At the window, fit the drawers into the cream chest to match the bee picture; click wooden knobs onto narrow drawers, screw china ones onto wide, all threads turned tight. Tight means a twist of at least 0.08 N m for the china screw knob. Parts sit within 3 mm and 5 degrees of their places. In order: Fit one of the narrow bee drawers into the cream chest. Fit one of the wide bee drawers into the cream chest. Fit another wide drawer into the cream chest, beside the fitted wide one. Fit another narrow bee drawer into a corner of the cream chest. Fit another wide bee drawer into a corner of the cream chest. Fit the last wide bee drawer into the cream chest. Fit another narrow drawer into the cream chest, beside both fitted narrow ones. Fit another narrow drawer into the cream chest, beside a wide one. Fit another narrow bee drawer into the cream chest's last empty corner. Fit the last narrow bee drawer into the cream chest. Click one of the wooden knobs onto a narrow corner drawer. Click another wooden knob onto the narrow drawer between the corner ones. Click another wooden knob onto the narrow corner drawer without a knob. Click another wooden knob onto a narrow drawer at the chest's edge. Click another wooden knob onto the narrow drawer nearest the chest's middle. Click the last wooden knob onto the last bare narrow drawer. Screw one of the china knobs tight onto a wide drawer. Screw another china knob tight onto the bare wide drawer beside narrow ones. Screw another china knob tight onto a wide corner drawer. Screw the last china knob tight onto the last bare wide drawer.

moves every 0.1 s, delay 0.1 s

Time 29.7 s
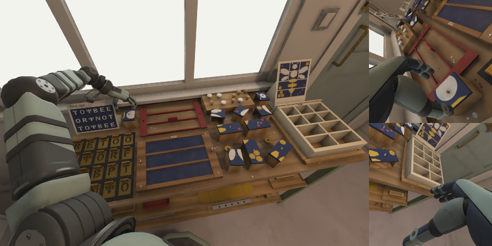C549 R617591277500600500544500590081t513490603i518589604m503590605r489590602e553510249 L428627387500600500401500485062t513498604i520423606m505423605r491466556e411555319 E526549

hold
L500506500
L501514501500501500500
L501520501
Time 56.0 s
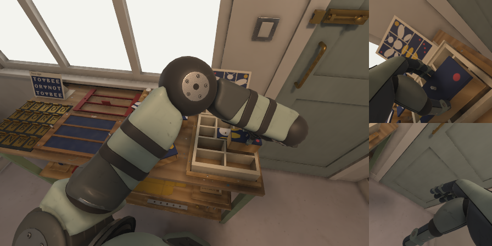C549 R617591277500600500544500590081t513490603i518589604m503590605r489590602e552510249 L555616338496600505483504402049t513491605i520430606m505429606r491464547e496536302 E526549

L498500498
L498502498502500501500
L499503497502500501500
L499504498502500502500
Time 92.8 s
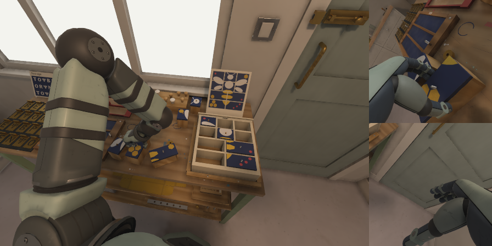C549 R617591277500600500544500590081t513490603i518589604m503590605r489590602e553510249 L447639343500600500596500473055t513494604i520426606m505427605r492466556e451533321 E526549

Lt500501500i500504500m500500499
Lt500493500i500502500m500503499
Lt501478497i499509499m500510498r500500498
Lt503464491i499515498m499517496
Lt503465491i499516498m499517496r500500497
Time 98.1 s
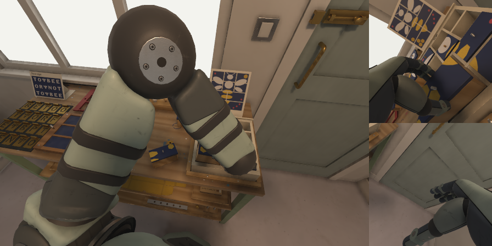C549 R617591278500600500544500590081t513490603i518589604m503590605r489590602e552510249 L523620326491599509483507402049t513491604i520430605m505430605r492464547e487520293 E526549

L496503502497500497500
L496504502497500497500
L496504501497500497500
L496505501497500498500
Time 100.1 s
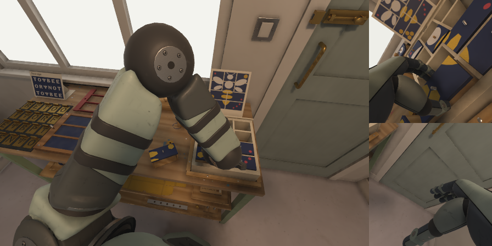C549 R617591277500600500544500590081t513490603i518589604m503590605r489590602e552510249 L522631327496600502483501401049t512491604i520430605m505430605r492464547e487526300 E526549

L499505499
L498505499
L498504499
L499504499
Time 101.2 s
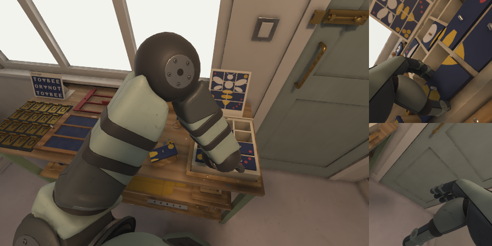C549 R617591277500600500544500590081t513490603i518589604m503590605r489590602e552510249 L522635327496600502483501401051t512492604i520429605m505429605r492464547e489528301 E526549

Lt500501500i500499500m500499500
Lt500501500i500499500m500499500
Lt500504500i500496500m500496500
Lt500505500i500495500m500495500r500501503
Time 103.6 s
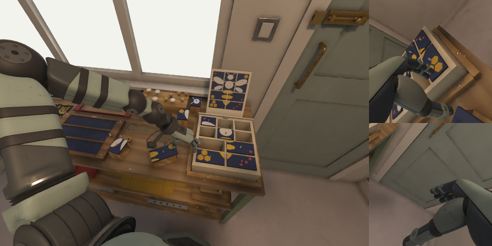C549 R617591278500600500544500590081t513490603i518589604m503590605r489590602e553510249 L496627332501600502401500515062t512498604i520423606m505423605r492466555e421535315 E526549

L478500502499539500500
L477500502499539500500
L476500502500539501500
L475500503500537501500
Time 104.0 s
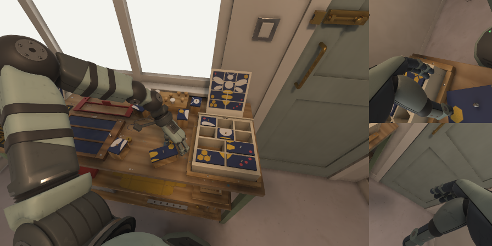C549 R617591277500600500544500590081t513490603i518589604m503590605r489590602e553510249 L487627333501600501424501565062t512498604i520423606m505423605r492466555e426534317 E526549

L475500503499534501500
L478499502499527501500
L482499501500519501500
L489500501500510500500
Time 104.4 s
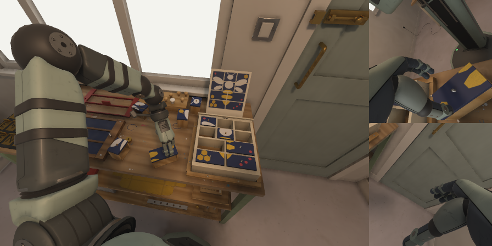C549 R617591277500600500544500590081t513490603i518589604m503590605r489590602e552510249 L477628335500600500459500591062t512498604i520423606m505423605r492466555e437530318 E526549

hold
L499500499
hold
hold
hold
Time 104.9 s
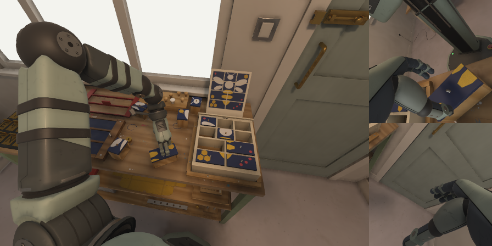C549 R617591277500600500544500590081t513490603i518589604m503590605r489590602e553510249 L475628335500600500464501593062t512498604i520423606m505423605r492466555e440530318 E526549

L501499498
L501500498501500500500
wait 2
L500501498
L499511498
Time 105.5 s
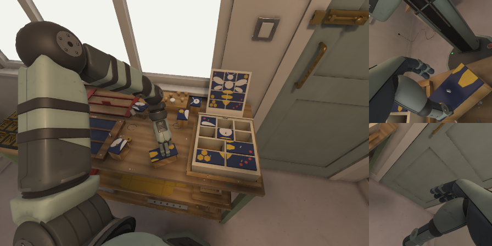C549 R617591277500600500544500590081t513490603i518589604m503590605r489590602e553510249 L475628335500600500464500593062t512498604i520423606m505423605r492466555e440530318 E526549

L498521498499501501500
L498525499e505518512
L500521499
L500512499
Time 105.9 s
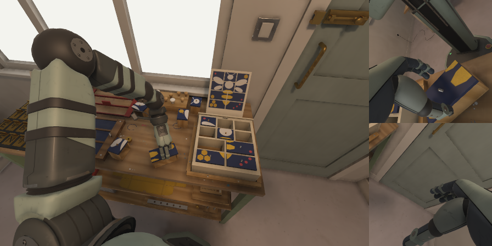C549 R617591277500600500544500590081t513490603i518589604m503590605r489590602e553510249 L475635335499600499465500594062t512498604i520423606m505423605r492466555e442534321 E526549

hold
hold
L500499498
Lt500498500i500501500m500502500
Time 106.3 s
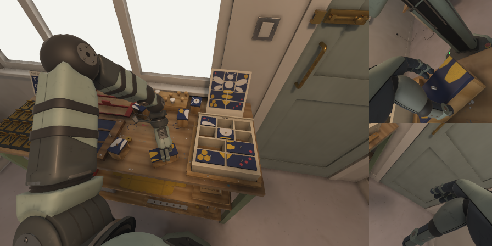C549 R617591277500600500544500590081t513490603i518589604m503590605r489590602e552510249 L475638335499600499465500594062t512498604i520423606m505423605r492466555e442536322 E526549

Lt500495500i500504500m500505500
hold
Lt500495500i500504500m500505500
Lt500495500i500504500m500505500
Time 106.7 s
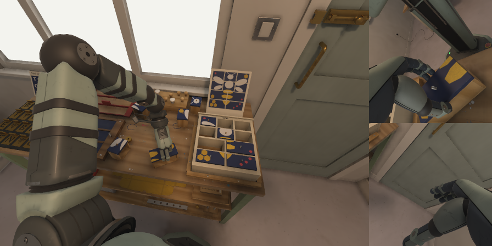C549 R617591277500600500544500590081t513490603i518589604m503590605r489590602e552510249 L475638334499600499465500594053t512494604i520428606m505428606r492466555e442536322 E526549

Li500504500
Lt501486499i499506500m500506499r500500499
Lt502472495i499512499m500513497r500500498
L500497499t503464491i499516498m500517495r500500497
L500486499t502469493i499515498m500515496
L500473499t501472494r500500498
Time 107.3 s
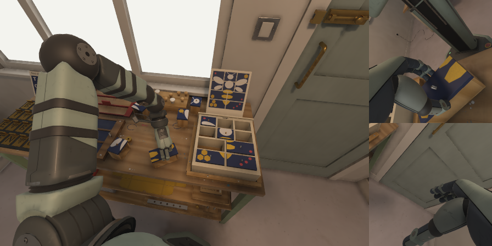C549 R617591277500600500544500590081t513490603i518589604m503590605r489590602e552510249 L475637334499600499465500594048t513490604i520430606m505430605r492466553e442536322 E526549

L500458499t501477496i499512499m500512498r500500498
L501450499500498500500t501483497i499509499m500509498r500500498
L504452499500490500500t501487499i500506500m500507499r500500498
L509462500500480499500t500490499i500505500m499506499r500500498
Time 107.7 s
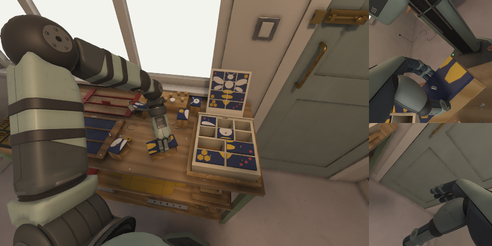C549 R617591277500600500544500590081t513490603i518589604m503590605r489590602e552510249 L475620334499600500463500593049t512491604i520430605m506430605r492466551e439527315 E526549

L517477502500472499500t500492500i500504500m500505500r500499498
L523490504500467499500
L525497504500464500500t501487499i499505500m500506499e471516501
L525498503500463499500t501481498i499508499m499509498r500499499
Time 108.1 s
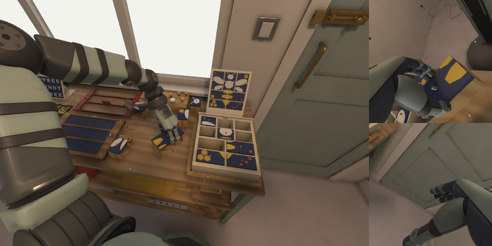C549 R617591277500600500544500590081t513490603i518589604m503590605r489590602e553510249 L483612336501600500429501570050t512492605i520430606m506430606r492466548e426526311 E526549

L524499502501463499500t502478497i499510499m499511498
L522499502501463499500
L522499502501462499500r500499499
L522498502501462499500t501480497i500509499m500510498
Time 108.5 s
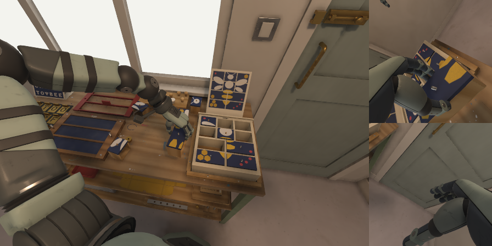C549 R617591277500600500544500590081t513490603i518589604m503590605r489590602e553510249 L492612337501600501403501524049t513492605i520430605m505430606r492465548e417531310 E526549

L522499502501462500500
L522499503501462499500t501481497i499508499m500509498
L522499502501462499500t500482498
L522499502501463499500t500483498i499507500m500508498
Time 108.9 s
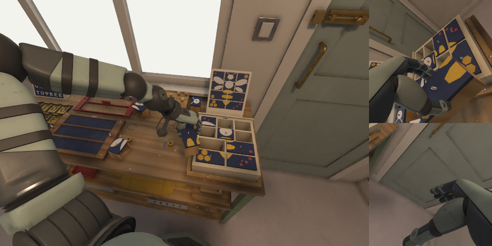C549 R617591277500600500544500590081t513490603i518589604m503590605r489590602e553510249 L502612339502600502405502470049t513492605i520430605m505430606r492464547e420529309 E526549

L523499502501463500500t500485499i500507500
L524498503501463500500t500486499m500507499
L525498503501463500500e569482492
L526498503502463499500t501482498m500509499
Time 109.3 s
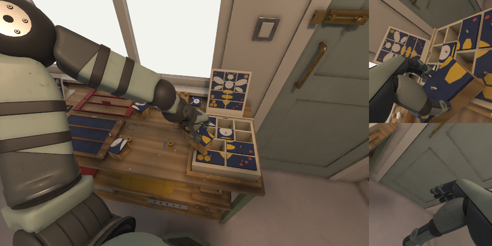C549 R617591277500600500544500590081t513490603i518589604m503590605r489590602e553510249 L511612340500600503433502426049t512492605i520430605m505430605r492464547e439519308 E526549

L528499503502465499500t501480497i499509499m500510498
L528501503501469500500
L523507502500477500500
L515511501500486499500t501482498i500508500m500509498
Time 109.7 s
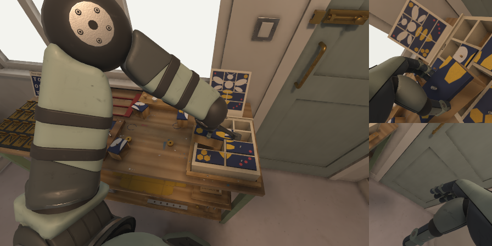C549 R617591278500600500544500590081t513490603i518589604m503590605r489590602e552510249 L523613342498600504476503403049t512491605i520430605m505430605r492464547e472518302 E526549

L506509501501493499500t501484498
Lt501485498i500507499m500508498
Li499507499
hold
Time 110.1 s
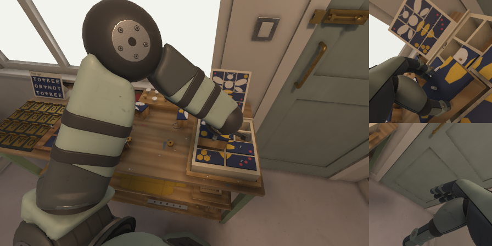C549 R617591277500600500544500590081t513490603i518589604m503590605r489590602e552510249 L525615342498600504483504402049t512492604i520430605m506430605r492464547e477520301 E526549

Lt501485499i499506500m499507499
hold
L499499500
L498499501t501484498i500507499m500508498
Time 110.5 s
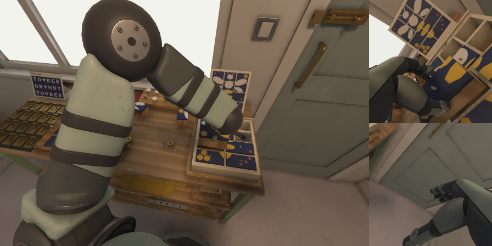C549 R617591277500600500544500590081t513490603i518589604m503590605r489590602e552510249 L525615342498600504482504402049t512492605i520430605m505430605r492464547e477520302 E526549

Lt501482497i500509499m500510498
Lt502481497
L499499499i499508500
Lt501483498m500509499
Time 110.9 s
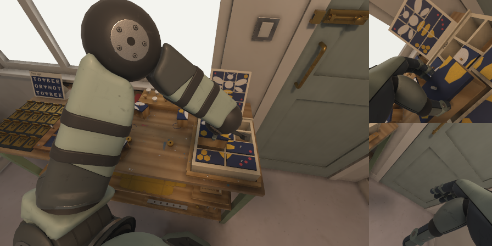C549 R617591277500600500544500590081t513490603i518589604m503590605r489590602e552510249 L525615343498600504482504402049t513492604i520430605m505430605r492464547e476520302 E526549

L499500499500500501500t500485499i499507500m500508499
L499502499t500487499m500507499
L500505499501500502500i500506500
L500505499502500502500t501486499
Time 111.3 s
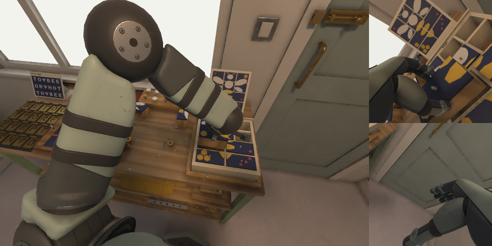C549 R617591277500600500544500590081t513490603i518589604m503590605r489590602e552510249 L525616342497600504482504402049t513492604i520430605m505430605r492464547e477520302 E526549

L500505498502500502500t501485499i500507500m500508499
L500504498t501484498
L499505498i499508499
L500504499t501482498m499510498
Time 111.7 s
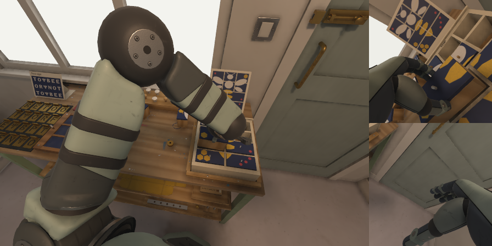C549 R617591277500600500544500590081t513490603i518589604m503590605r489590602e552510249 L525618342495600506482505402049t513492605i520430606m505430606r492464547e480521301 E526549

L501503498
L502501498t500483498m500509498
L501500498t500484498m500508498
L500500499i500507500
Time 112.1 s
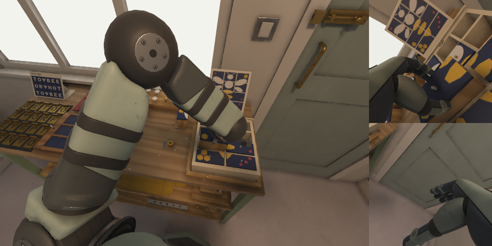C549 R617591277500600500544500590081t513490603i518589604m503590605r489590602e552510249 L526620342495600507482505402049t513492604i520430605m505430605r492464547e482522301 E526549

L499501500499500499500t501485499
L498503501498500498500
L496503502497500497500
L496504502496500497500t501482498i499508500m500509499
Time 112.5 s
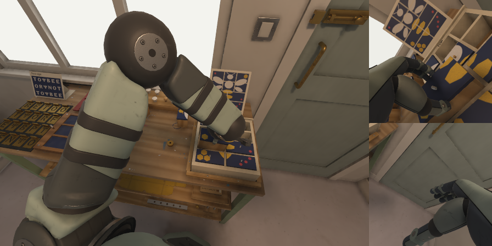C549 R617591277500600500544500590081t513490603i518589604m503590605r489590602e552510249 L526621342496600505482504402049t513492605i520430606m505430605r492464547e481523302 E526549

L496504501497500497500t501480497i499509499m500510498
L496504501498500498500t501479497i499510499
L497505500498500498500
L498505500t501481497i499509499
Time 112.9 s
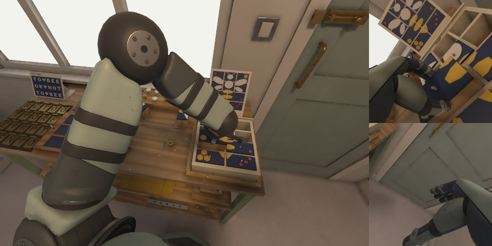C549 R617591277500600500544500590081t513490603i518589604m503590605r489590602e552510249 L525623343500600501482500402049t513492605i520430606m505430605r492464547e478524305 E526549

L498505500t501482497i500508499m500509498
L498505500t501483498m500509499
L499505499t501484498i500507500m500508499
L499505499t501485499i499506500
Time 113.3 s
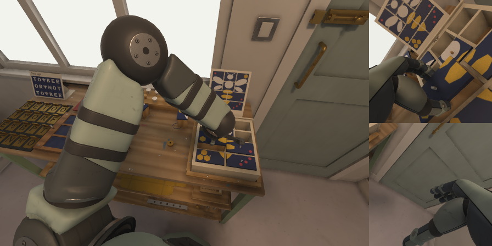C549 R617591277500600500544500590081t513490603i518589604m503590605r489590602e552510249 L525625343501600500482500402049t513492604i520430605m505430605r492464547e478525307 E526549

L499505499t501486499m499507499
L499505499t500487499
L499504499t501485499m500508499
L499504499t501484498i500508499
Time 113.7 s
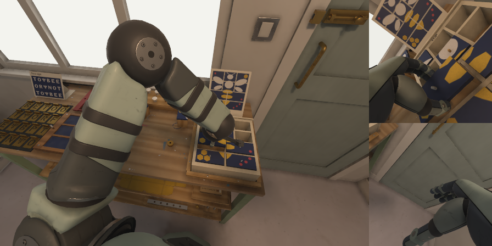C549 R617591277500600500544500590081t513490603i518589604m503590605r489590602e552510249 L525628343501600500482500402049t512492605i520430605m505430606r492464547e479527308 E526549

L499505499m500509498
L499505499t501482497i499509499m500510498
L499505499t501483498i499508500
L499505499t501484498m500509498
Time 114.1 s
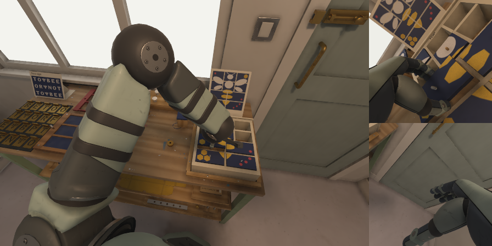C549 R617591277500600500544500590081t513490603i518589604m503590605r489590602e552510249 L525630343501600500482500402049t513491604i520430605m505430605r492464547e480528308 E526549

L499505499t501485499i500507500m500508499
L499505499
L499505499
L499504499
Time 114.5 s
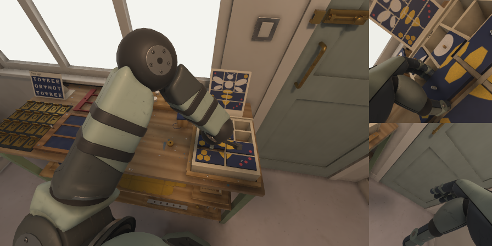C549 R617591277500600500544500590081t513490603i518589604m503590605r489590602e552510249 L525632343501600500483500402049t513492605i520430606m506430606r492464547e481529309 E526549

L499502499
Lt501482497i499509499m499510498
Lt501481497
hold
Lt501486499i499507500m500508499
Lt500495500i500502500m500503500
Lt500501500i501500500m500499500
Li500499500
Lt500501500m500499500
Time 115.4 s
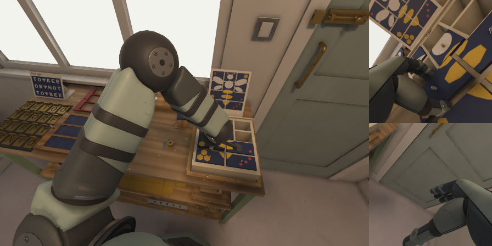C549 R617591277500600500544500590081t513490603i518589604m503590605r489590602e552510249 L525633343501600500482500402051t513492605i520429605m505429606r492464547e482530309 E526549

Li500499500m500499500
Lt500503500i500497500m500497500r500501502
Lt500506500i500494500m500494500r500502505
Lt500509500i500491500m500491500r500502505
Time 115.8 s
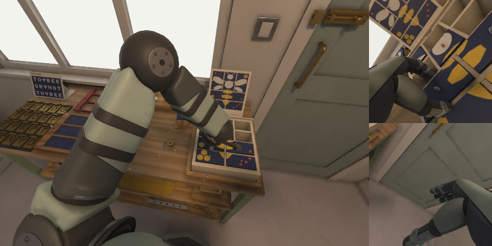C549 R617591277500600500544500590081t513490603i518589604m503590605r489590602e552510249 L525633343501600500482500402054t513494605i520427605m505427606r492464547e482530310 E526549

Lt500511500i500490500m500490500r500501505
Lr500500504
Lr500500503
Lm500499499
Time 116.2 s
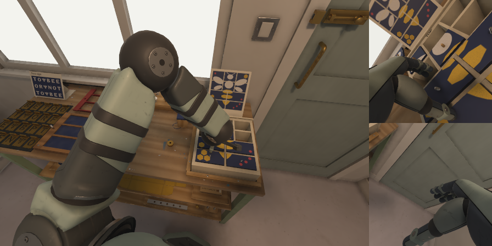C549 R617591277500600500544500590081t513490603i518589604m503590605r489590602e552510249 L525633343501600500483500402078t512506605i520415605m505416606r492466554e482530310 E526549

hold
L499496500
L496484502500498500500
L490474506500496500500
L475480515500492500500
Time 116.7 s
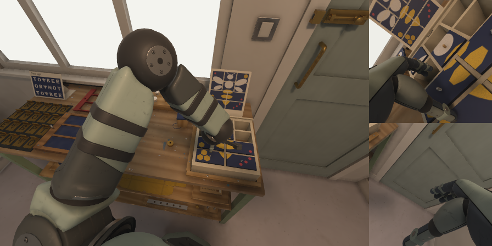C549 R617591277500600500544500590081t513490603i518589604m503590605r489590602e552510249 L524629344501600500484500401079t513507604i520415605m505416605r492466555e478527308 E526549

L461492525500488500500
L454500531500485500500e475503515
L454501532500484500500e476505514
L455501530500482501500e480506512
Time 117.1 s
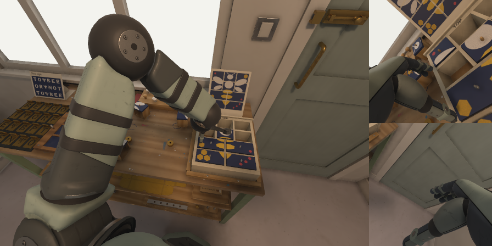C549 R617591278500600500544500590081t513490603i518589604m503590605r489590602e552510249 L509626354501600500502500400079t513507604i520415605m505415605r492466555e468526313 E526549

L456499528500481501500
L457499528500480501500
L458500529501480500500
L457500529501480500500
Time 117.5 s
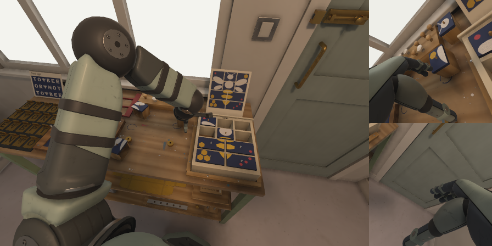C549 R617591277500600500544500590081t513490603i518589604m503590605r489590602e552510249 L491626367500600499529499404079t513507604i520415605m505415605r492466555e462529316 E526549

L457500528500480500500
L457500528500480501500
L458500528501480501500
L458500528501480500500
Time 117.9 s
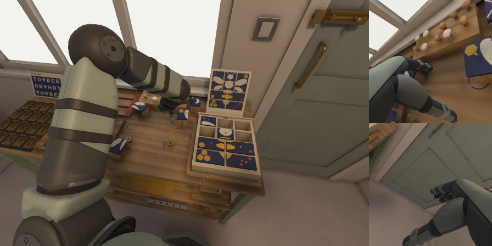C549 R617591277500600500544500590081t513490603i518589604m503590605r489590602e552510249 L476627378500600499552499415079t513507604i520415605m505415605r492466555e458532319 E526549

L457500529501480500500
L456500529500482501500
L456500529500483501500
L457499529501485500500
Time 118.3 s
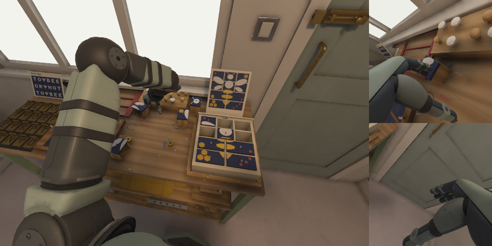C549 R617591277500600500544500590081t513490603i518589604m503590605r489590602e552510249 L458627390500600499574499433079t513507604i520415605m505415605r492466555e456538324 E526549

L459499528501487500500
L465499523501490500500
L474500517500493501500
L486499509
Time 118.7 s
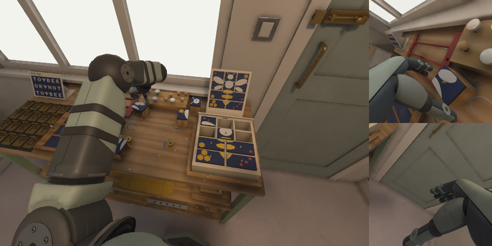C549 R617591277500600500544500590081t513490603i518589604m503590605r489590602e552510249 L442627402501600500585499448079t513507604i520415605m505415605r492466555e455549328 E526549

L496499502501499500500
L500498499501500500500
hold
hold
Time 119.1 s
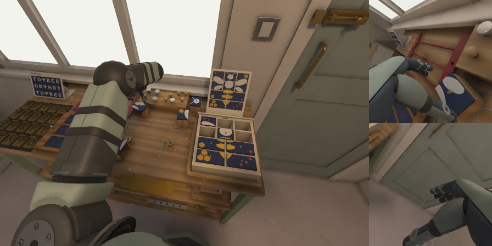C549 R617591277500600500544500590081t513490603i518589604m503590605r489590602e552510249 L438628405500600500587500451079t513507604i520415605m505415605r492466555e455552329 E526549

hold
hold
L500499498
L500499497
hold
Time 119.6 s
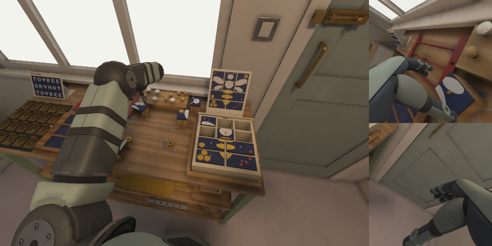C549 R617591277500600500544500590081t513490603i518589604m503590605r489590602e552510249 L438628405500600500587500451079t513507604i520415605m505415605r492466555e455552329 E526549

hold
hold
L501512498
L501523498
L500527498
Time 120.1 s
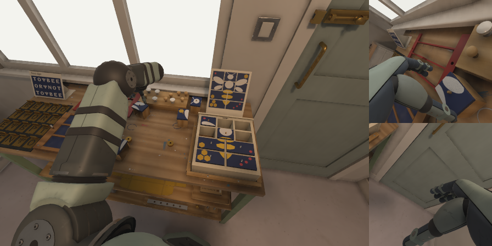C549 R617591277500600500544500590081t513490603i518589604m503590605r489590602e552510249 L438629405500600500587500451079t513507604i520415605m505415605r492466555e456553330 E526549

L500522499
L500513499
hold
hold
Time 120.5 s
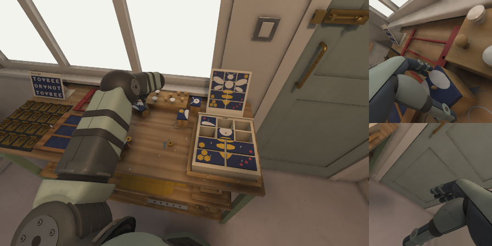C549 R617591277500600500544500590081t513490603i518589604m503590605r489590602e552510248 L438639404500600500587500451079t513507604i520415605m505415605r492466555e456559331 E526549

hold
hold
L500499498
Lt500497500i499503500m500504500
Lt500495500i499505500m500506500
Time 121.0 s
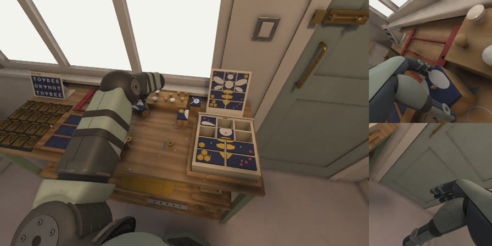C549 R617591277500600500544500590081t513490603i518589604m503590605r489590602e552510249 L439639404500600500587500451077t513506605i520416606m505416605r492466555e456559331 E526549

Li500504500
Lt500496500i500504500m500505501
Lt500496500i500504500m500501500
Lt500485501i500506501m500507500r500500499
Lt501470499i499512501m500514499r500500498
Lt502461496i499518501m500519498
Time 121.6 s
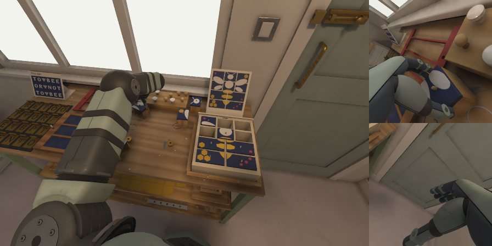C549 R617591277500600500544500590081t513490603i518589604m503590605r489590602e552510249 L438639404500600500587500451067t513501604i520421606m505421605r492466555e456559331 E526549

L500491499t502465496i499517500r500500498
L500477499i499518500r500500498
L500461498t502464495m499519497r500500498
L500448498t502465495r500500498
